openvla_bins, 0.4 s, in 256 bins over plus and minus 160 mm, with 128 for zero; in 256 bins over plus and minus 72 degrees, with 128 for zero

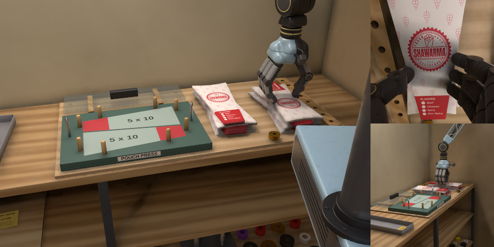R 304 -98 1215, 0 87 48, -99 7 -11, 58, tips 0 -42 176, 30 39 178, 0 39 178, -30 39 178. Camera 582, -1 -87 -49

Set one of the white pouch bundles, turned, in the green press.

123 102 110 128 128 128 70 128 128 128 128 128 128 128 128 128 128 128 128
